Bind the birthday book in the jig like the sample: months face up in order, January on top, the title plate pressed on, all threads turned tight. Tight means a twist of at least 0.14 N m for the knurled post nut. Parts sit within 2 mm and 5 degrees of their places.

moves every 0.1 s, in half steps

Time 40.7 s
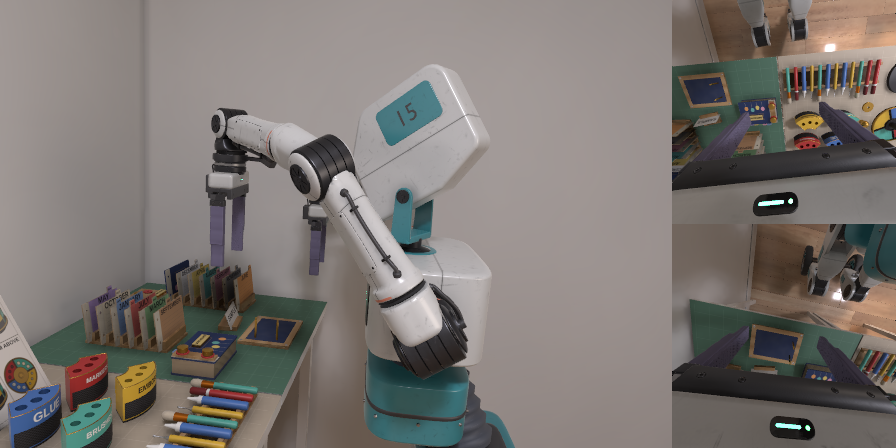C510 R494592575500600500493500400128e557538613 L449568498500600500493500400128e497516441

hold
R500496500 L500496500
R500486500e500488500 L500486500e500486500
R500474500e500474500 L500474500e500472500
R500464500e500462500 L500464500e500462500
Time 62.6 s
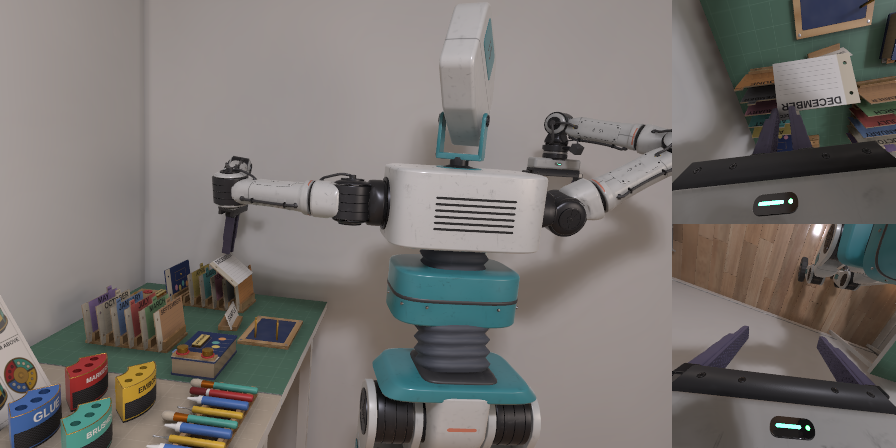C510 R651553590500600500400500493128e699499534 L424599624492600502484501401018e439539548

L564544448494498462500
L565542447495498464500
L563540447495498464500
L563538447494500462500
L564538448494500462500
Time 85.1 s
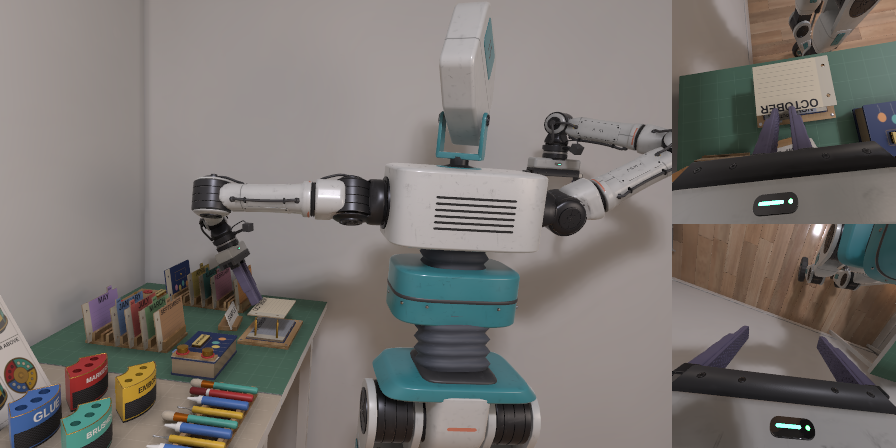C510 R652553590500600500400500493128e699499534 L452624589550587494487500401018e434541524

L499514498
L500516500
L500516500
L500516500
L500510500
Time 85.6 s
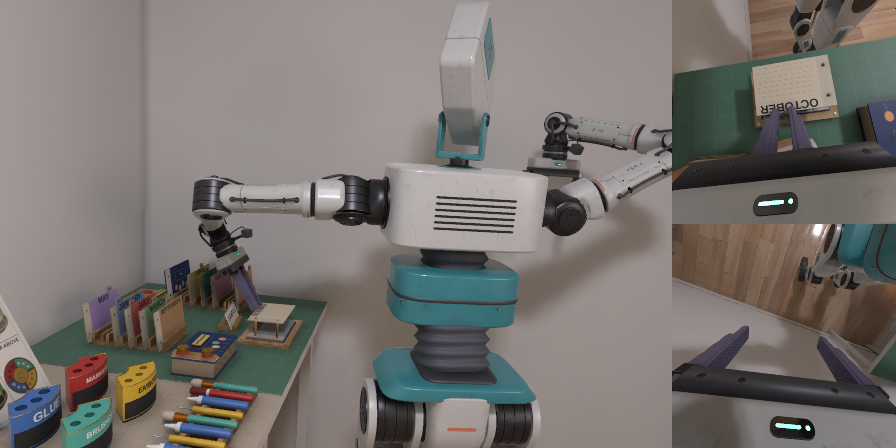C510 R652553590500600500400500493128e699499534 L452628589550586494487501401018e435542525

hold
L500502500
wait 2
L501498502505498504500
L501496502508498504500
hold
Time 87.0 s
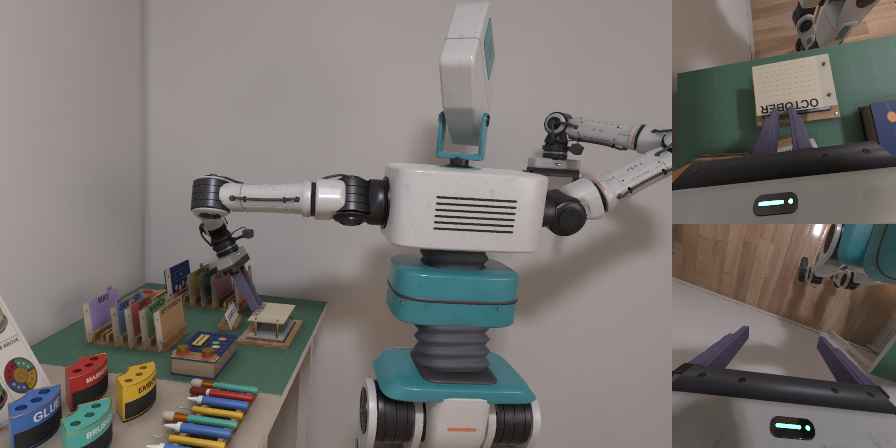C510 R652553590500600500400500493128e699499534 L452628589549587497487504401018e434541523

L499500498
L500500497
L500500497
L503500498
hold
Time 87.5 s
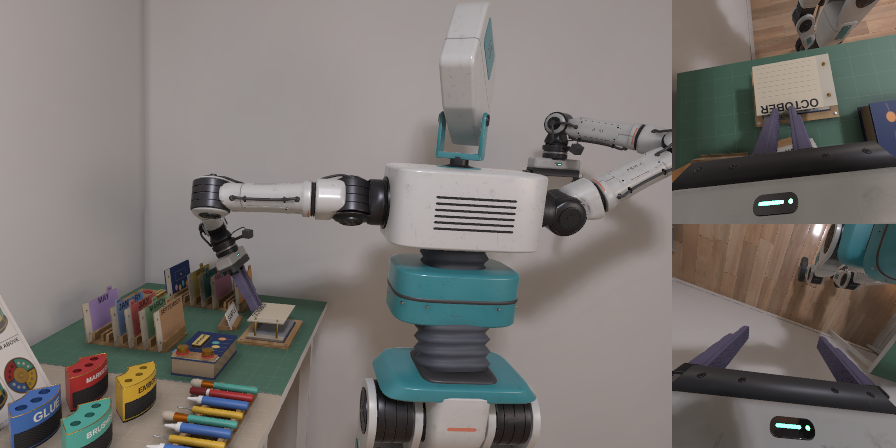C510 R652553590500600500400500493128e699499534 L452628588549587497487504401018e434541522

L503500500
L502500503
L504500505
L501500504
L498500504
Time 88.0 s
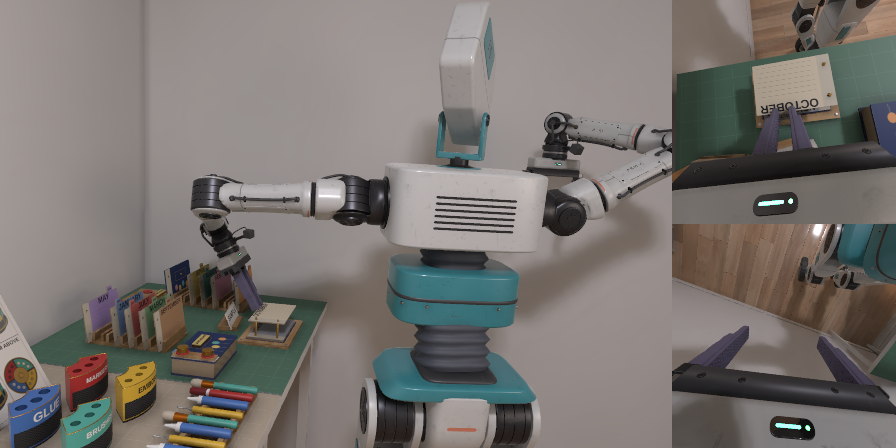C510 R652553590500600500400500493128e699499534 L453628589549587497487503401018e434541523

hold
L496498501
hold
L497500500
L499500498
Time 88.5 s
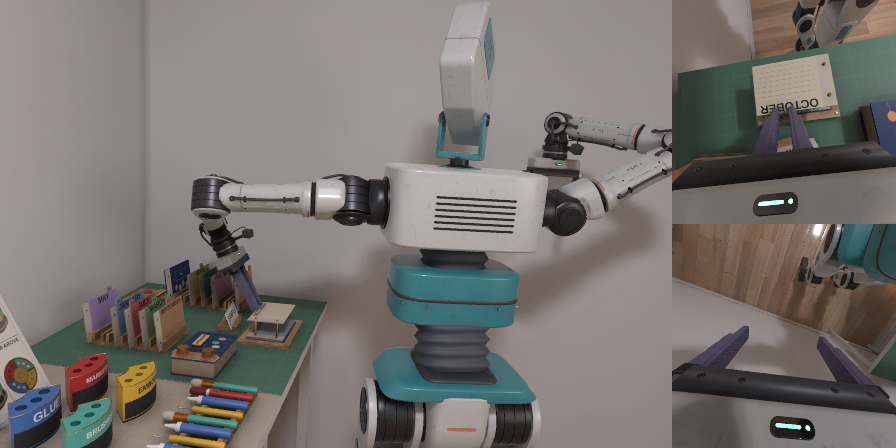C510 R652553590500600500400500493128e699499534 L452628589549587497487504401018e434541523

L500500497
L502504499500500503500
L502506499
hold
hold
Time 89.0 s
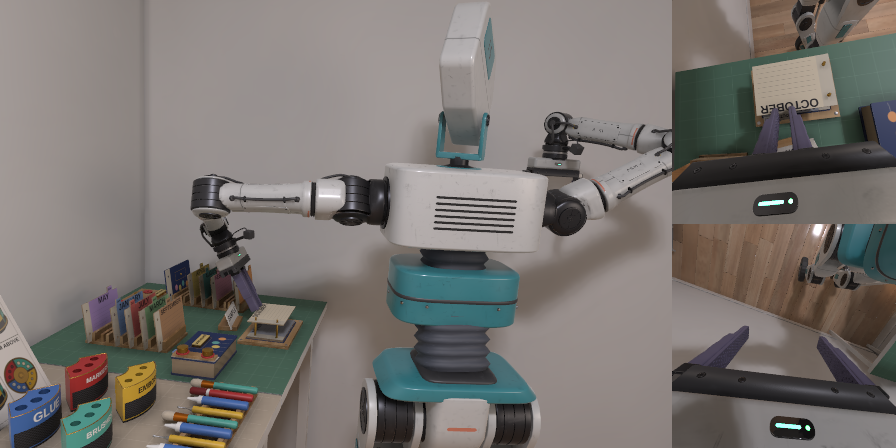C510 R652553590500600500400500493128e699499534 L452629589548588497487503401018e434541523

hold
L500520500
L500538500
L500542500
L500534500500500500513
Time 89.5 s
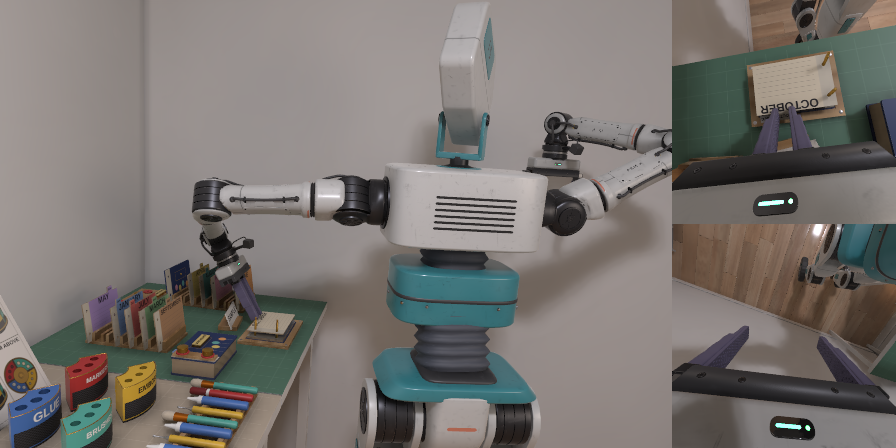C510 R651553590500600500400500493128e699499534 L452635589548588497487503401018e435543525

L499520498
hold
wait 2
L501500502
hold
hold
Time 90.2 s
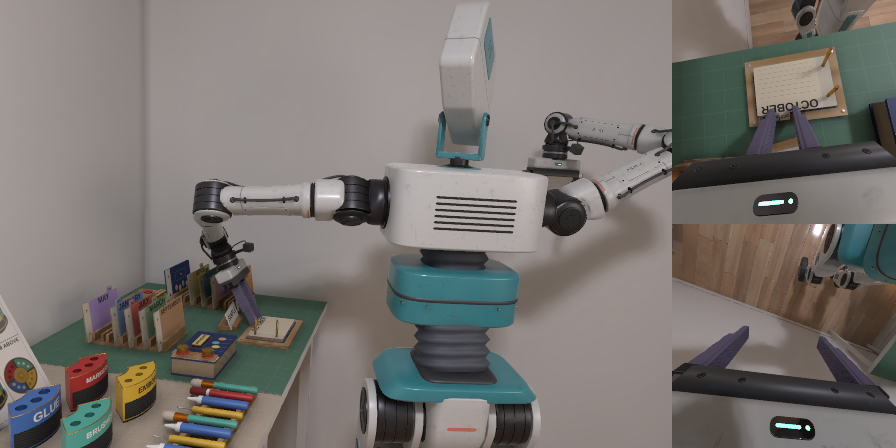C510 R652553590500600500400500493128e699499534 L452638589548588497487503401031e435544526

hold
L494474495502500506500
L484452489501500512500
L470458480503500523500
L459476473503500533500
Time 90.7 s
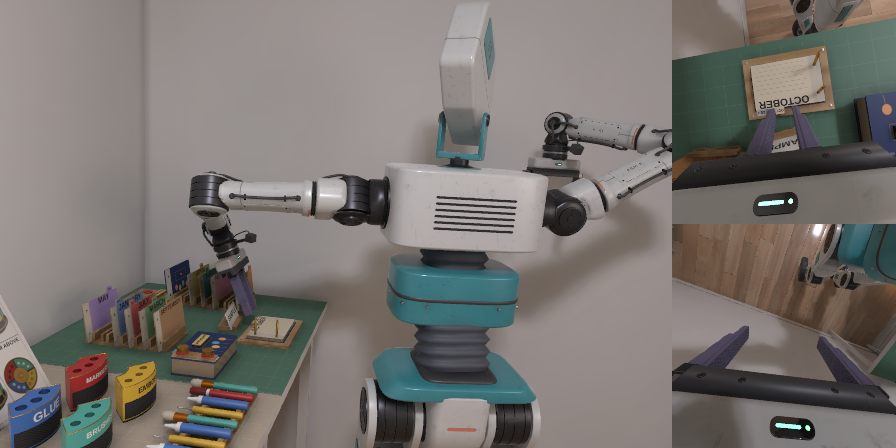C510 R652553590500600500400500493128e699499534 L447630585535594498487503401031e434539519

L454484470504500535500
L452484471504500535500e504480449
L452484471502500536500e506488455
L452482471504500538500e509484456
L454482470504498538500
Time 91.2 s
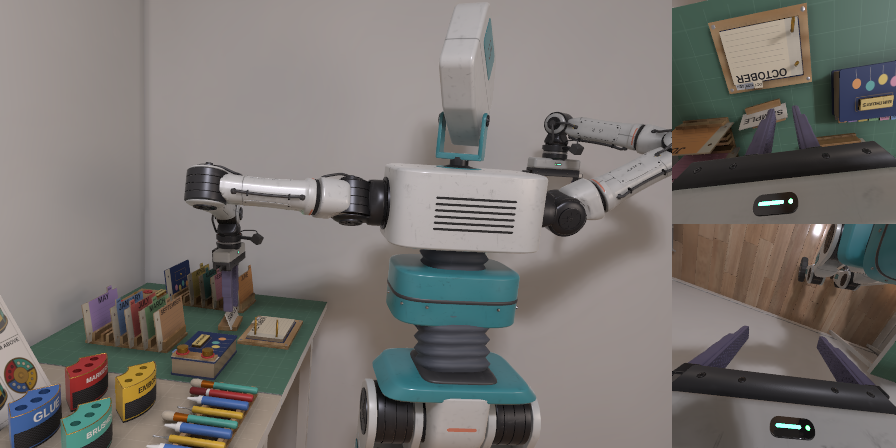C510 R651553590500600500400500493128e699499534 L434625577501600503486503401031e436534506

L454482470502498536500
L452480471504500535500
L451480469505500536500
L453480468504500538500
L454480470502500536500
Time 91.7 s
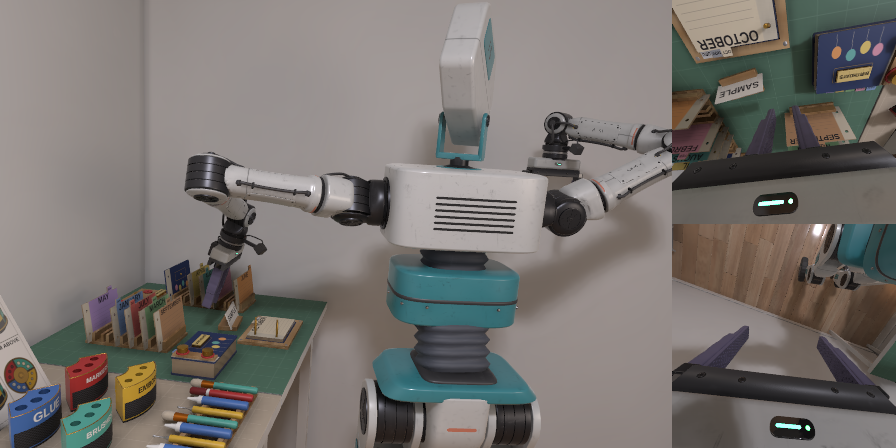C510 R652553590500600500400500493128e699499534 L421620569466594506486502401031e439528496

L452478471502500536500
L452476471504500538500
L454476470504500538500
L454476470504500538500
L454476470504498538500e506496488
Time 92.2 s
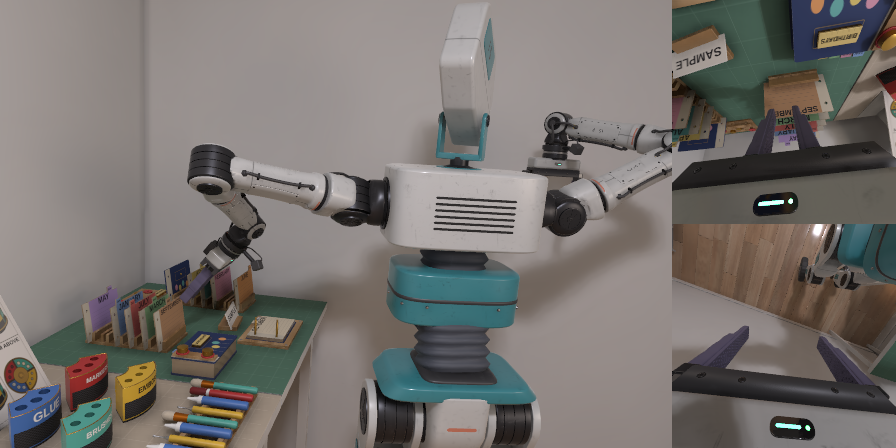C510 R652553590500600500400500493128e699499534 L408613560436576509486500401031e442523491

L457474470504498535500
L465476477505500529500
L475484484503500523500
L485492491
L495498496500500503500
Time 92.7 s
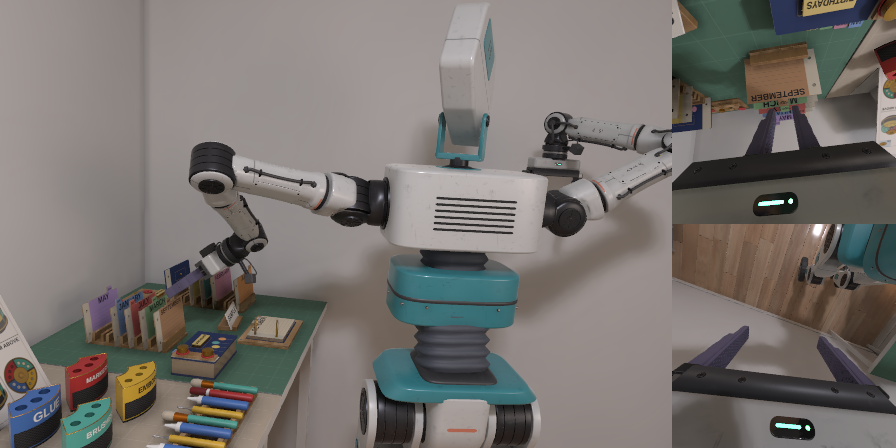C510 R651553590500600500400500493128e699499534 L401609556422561511486501401031e443522489

hold
hold
hold
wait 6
L494516499
L490532500498500501500
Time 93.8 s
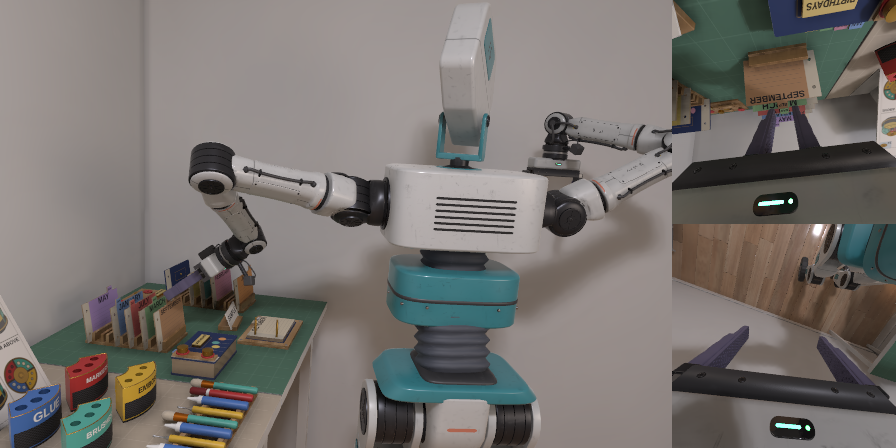C510 R652553590500600500400500493128e699499534 L400611555422561511486500401031e443523490

L491534502
L496528501
L500516500
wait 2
L500498500500500500469
hold
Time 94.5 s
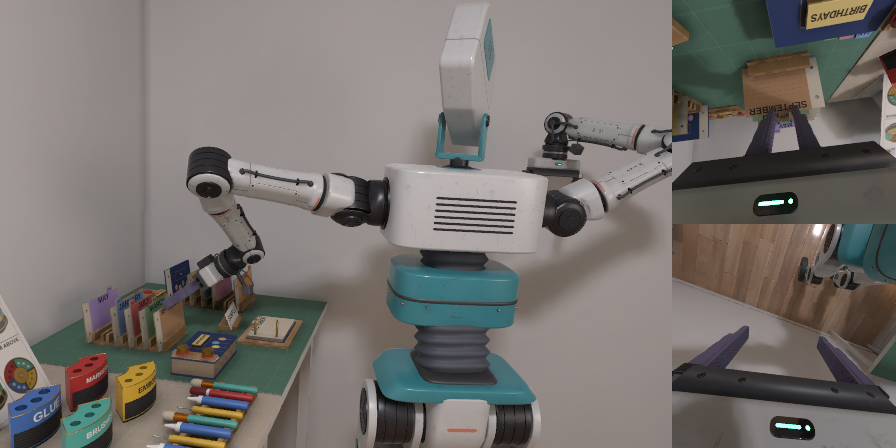C510 R652553590500600500400500493128e699499534 L400616556422561511486500401031e441525494

hold
hold
hold
hold
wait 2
L496472501
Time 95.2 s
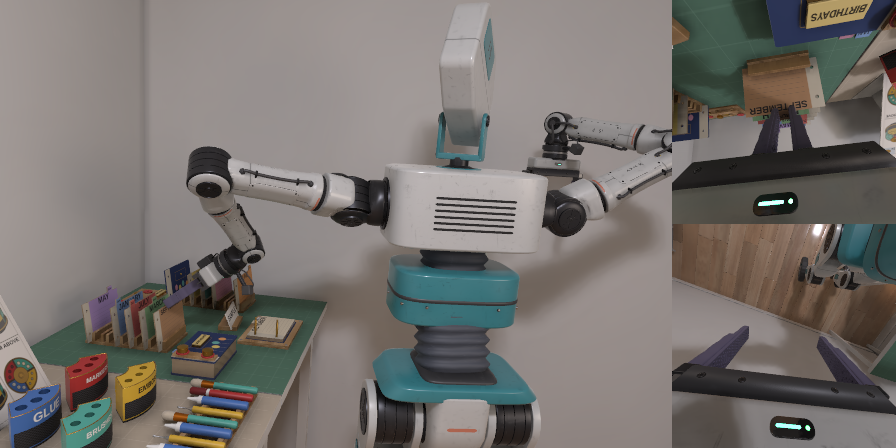C510 R652553590500600500400500493128e699499534 L400616556422561511486500401018e441525494

L491442502
L490418503
L492408503500500497500
L507430510499500486500
L526464521496500472500
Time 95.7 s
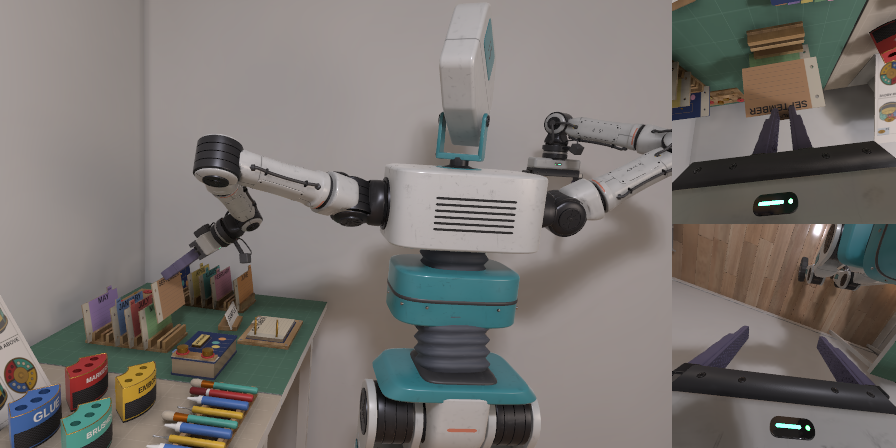C510 R652553590500600500400500493128e699499534 L398598556423563510487500401018e447518483

L538496526496500468500
L545520526496500465500e487518513
L548530523495500464500
L549528525495500464500
L549528525495500464500
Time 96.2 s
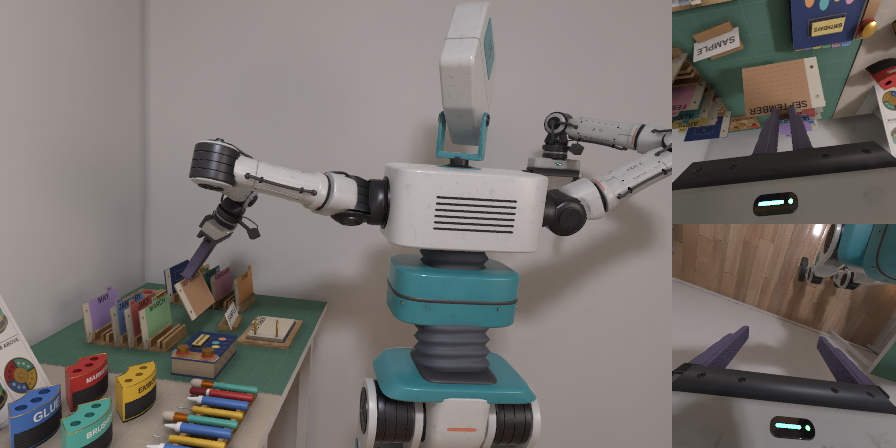C510 R651553590500600500400500493128e699499534 L410600563448585507486500401018e444521487

L549526525496500462500
L548526523496500462500
L550524522495500464500
L551524524495500464500
L549522525495500464500
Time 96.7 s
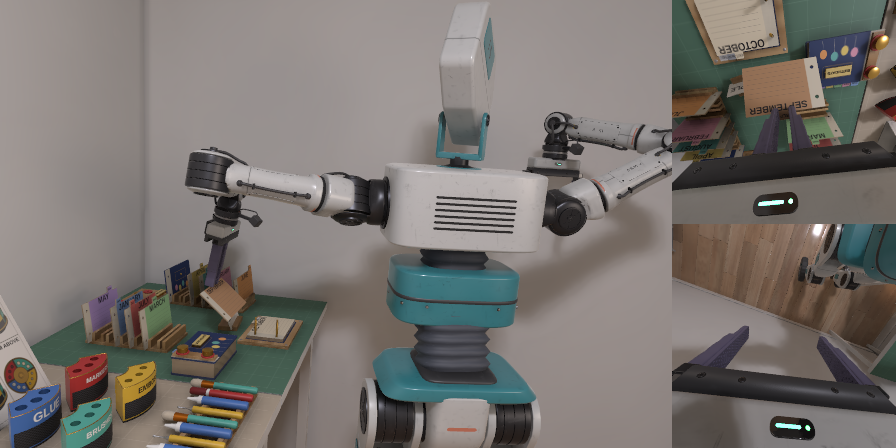C510 R652553590500600500400500493128e699499534 L425607570484599502486500401018e440526495

L549522525495500464500
L551522524495500464500
L551522524498500464500
L548520523498500464500
L548518523495500464500
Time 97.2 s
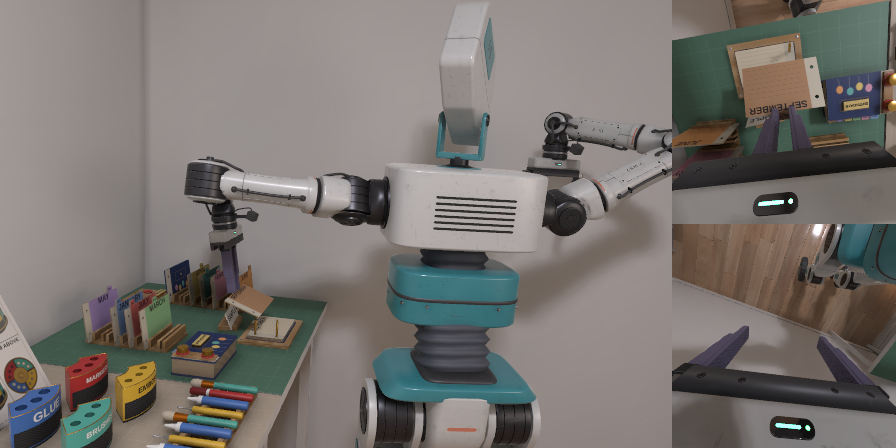C510 R652553590500600500400500493128e699499534 L439613577519598498486501401018e436531506

L549518525495500464500
L549520525496500465500
L546522520496500468500
L531534514497500477500
L516546508499500488500
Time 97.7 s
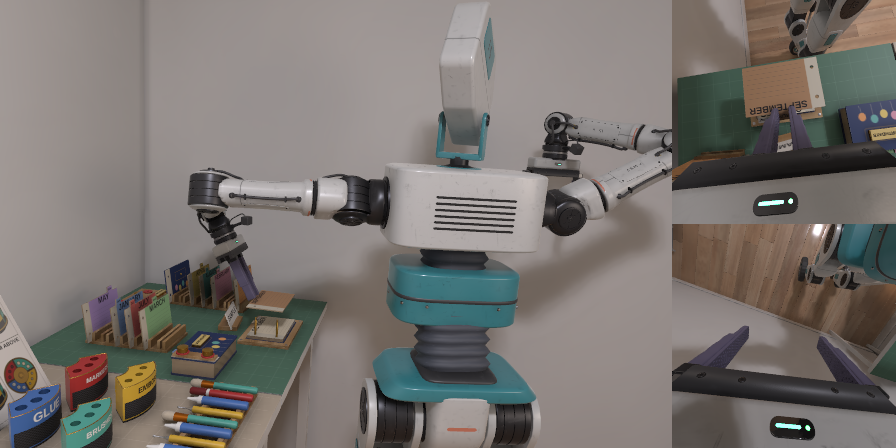C510 R652553590500600500400500493128e699499534 L451620583548588494486500401018e434538518

L505532504
L500510500
L499500498500500500500
hold
hold
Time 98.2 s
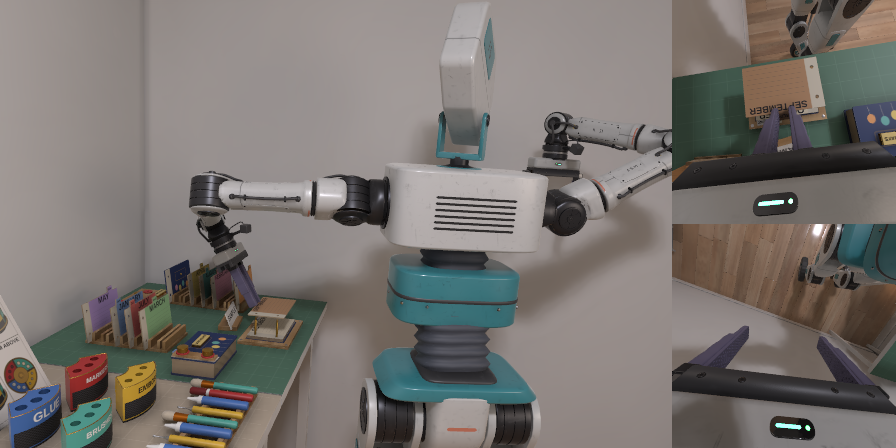C510 R652553590500600500400500493128e699499534 L452624583549587493486500401018e434539519

L500504500
L500508500
L500514500
L500516500
L500516500
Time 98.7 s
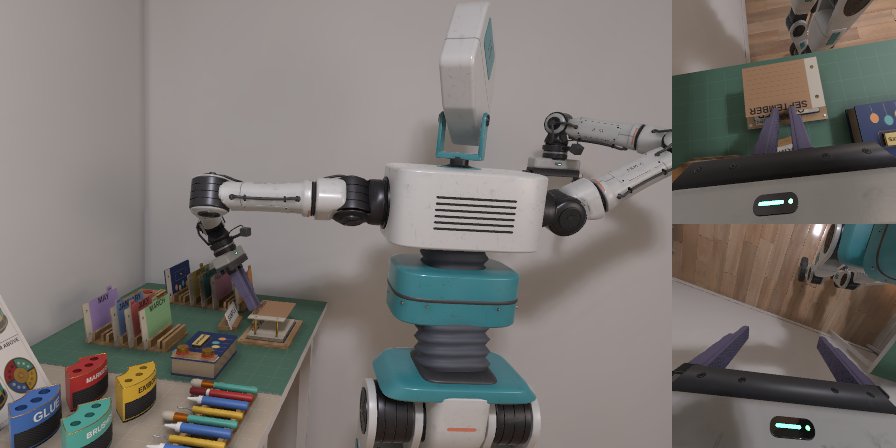C510 R651553590500600500400500493128e699499534 L452627583550587493486500401018e434540520

L500516500
L500510500
hold
hold
L500516500
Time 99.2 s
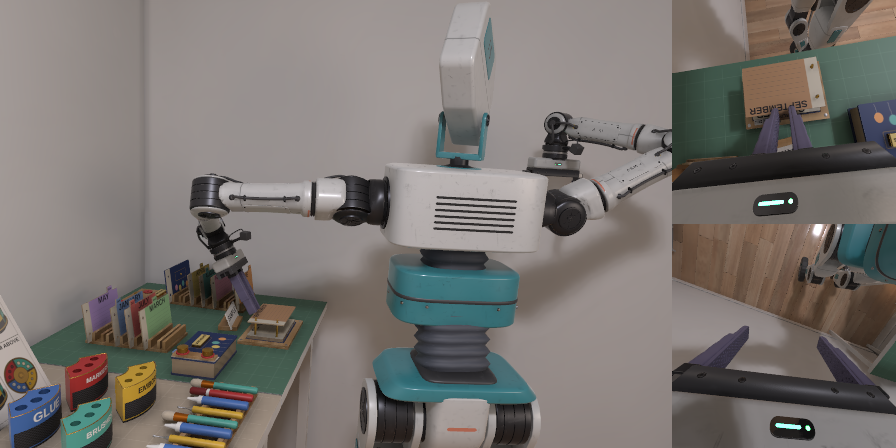C510 R652553590500600500400500493128e699499534 L452629583549587493486500401018e434541521

L498534501
L500538500
L500534500500500500513
L500520500
hold
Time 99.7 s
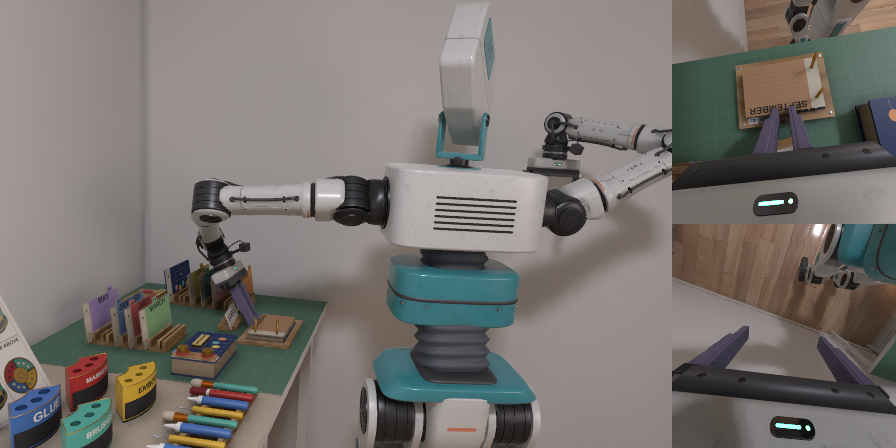C510 R651553590500600500400500493128e699499534 L452637583550587493486500401028e435543524

hold
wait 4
L500498500
hold
hold
hold
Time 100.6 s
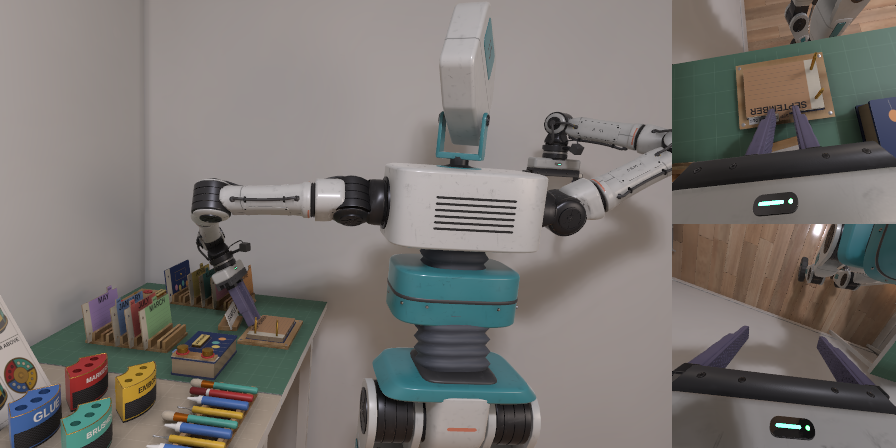C510 R652553590500600500400500493128e699499534 L452637583550587493486500401031e435543524

L498466501
L498432504500500503500
L489416511501500512500
L477418523503502520500
L467444536505502529500
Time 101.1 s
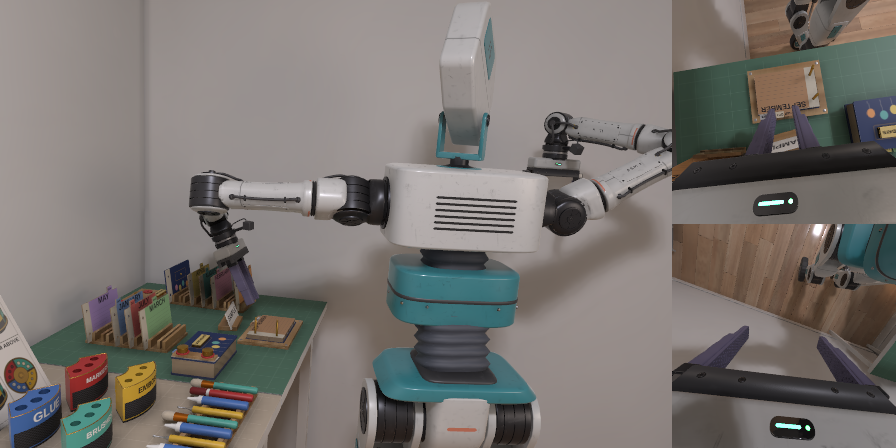C510 R652553590500600500400500493128e699499534 L449620586542591494486500401031e434539519

L460472543506500534500
L458486544505500536500
L458490544505502536500
L457490546505502536500
L457488546506500538500
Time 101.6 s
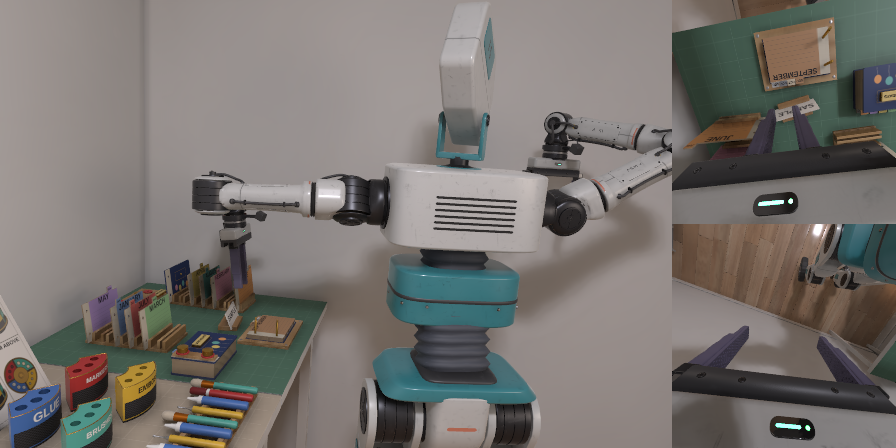C510 R652553590500600500400500493128e699499534 L439615597512599499485500401031e434540524

L457488546508500537500
L457486543508502537500
L457486543506502538500
L457486546506500538500
L457484546505500536500e505506536
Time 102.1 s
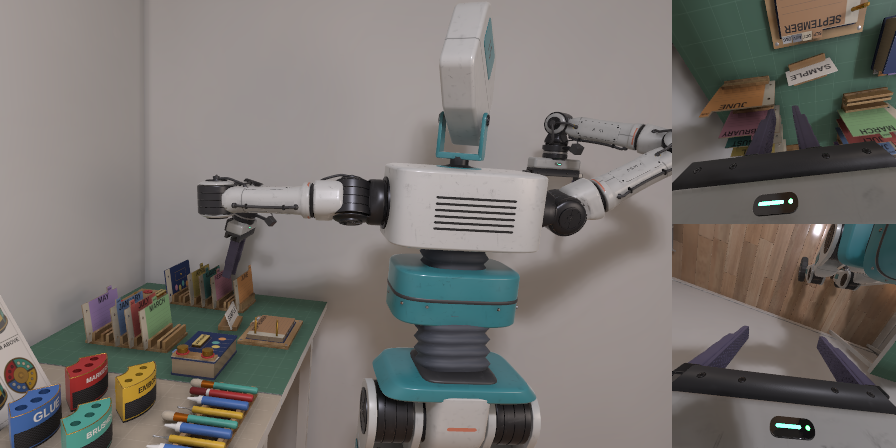C510 R652553590500600500400500493128e699499534 L426611611474596506484501401031e435543532

L457484543505502536500e506504538
L458482544506502538500
L458482544506502538500
L458480544506500538500
L460482543506500538500
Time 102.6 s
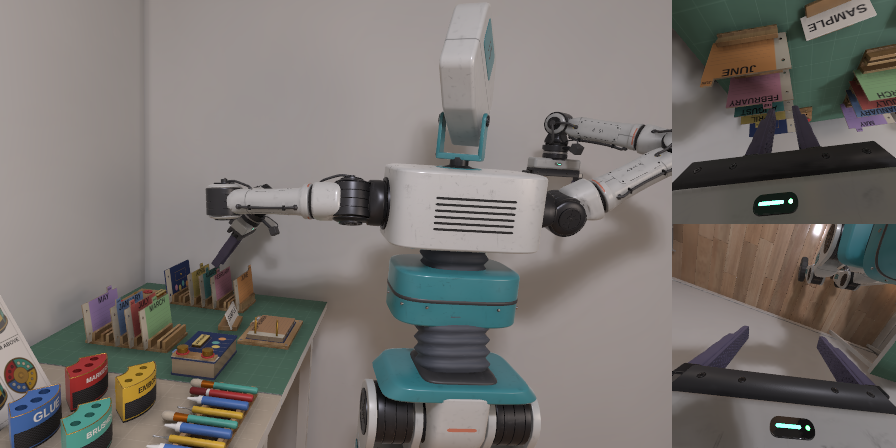C510 R652553590500600500400500493128e699499534 L414606623442581511483501402031e438546543

L460482543506502538500
L462486542505502536500
L473510531505502526500
L487534515503502513500
L494526505502500506500
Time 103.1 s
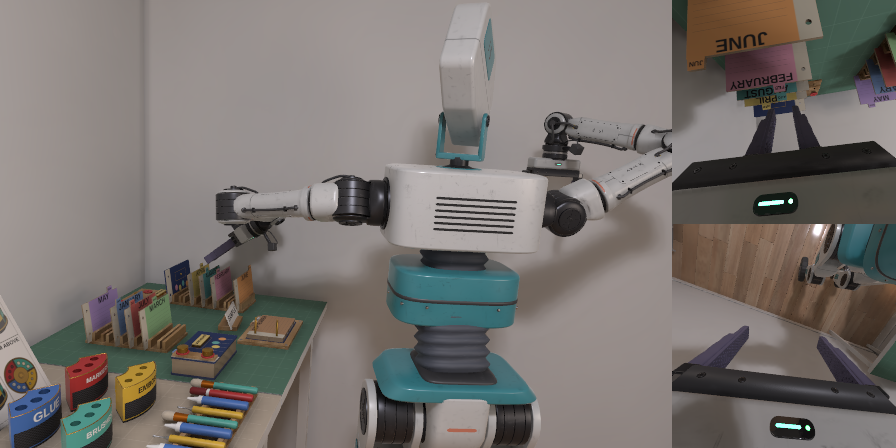C510 R652553590500600500400500493128e699499534 L406607633423562515481500402031e441551551

L498508501
L502502499500500500500
hold
L500500500
hold
hold
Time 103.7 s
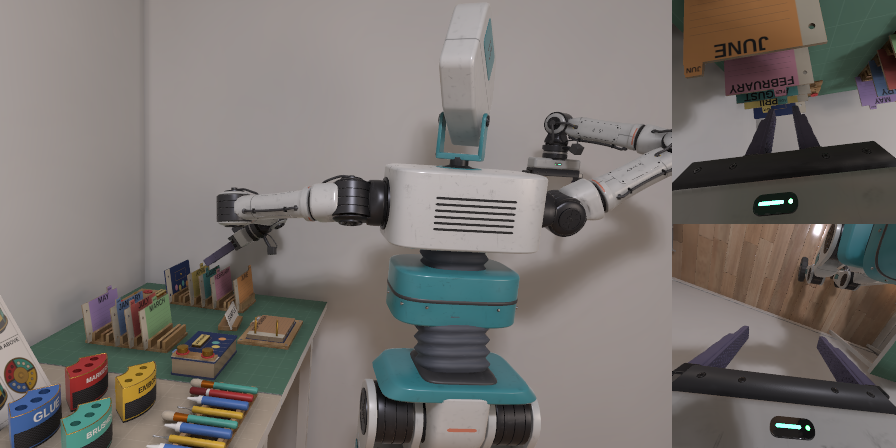C510 R652553590500600500400500493128e699499534 L405608633422561515482500402031e442551551

hold
L496516501
L491530502
L493532500
L494528499
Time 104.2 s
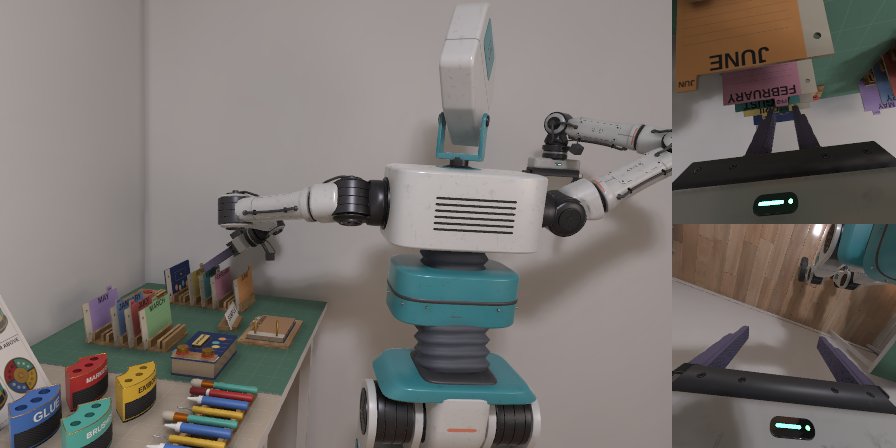C510 R651553590500600500400500493128e699499534 L404614633422561515482500402031e442553552

L497516500
L500504500
hold
L500500500500500500469
L500500500
hold
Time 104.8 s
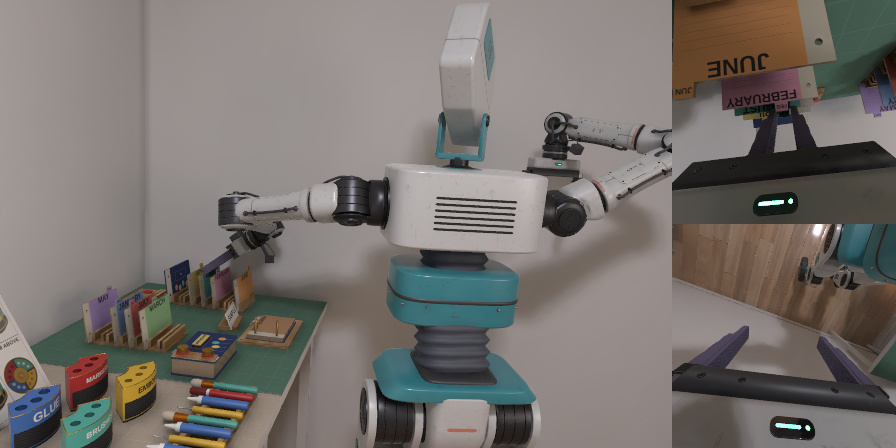C510 R651553590500600500400500493128e699499534 L404615633422561515482500402019e442554552

hold
hold
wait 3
L496472501e496484498
L491442502e492474493
L488418501e491470492
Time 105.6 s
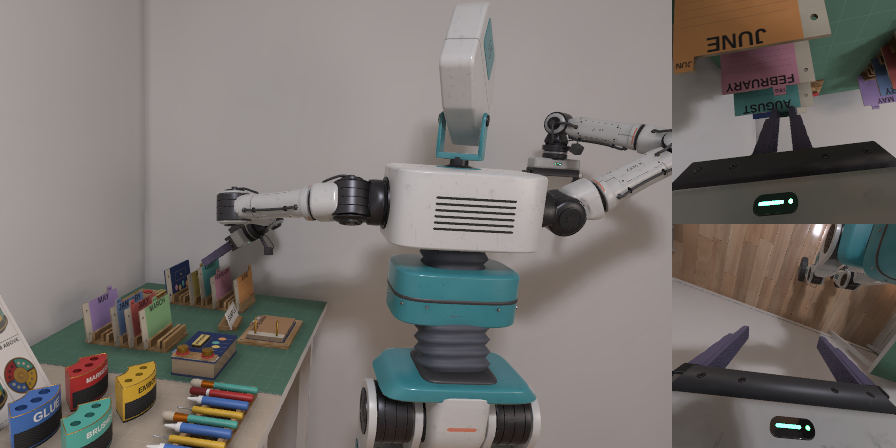C510 R652553590500600500400500493128e699499534 L403607633422561515481500402018e441551551

L488406501
L487398503
L488400501499498498500
L497412492498498491500
L507430480498500484500
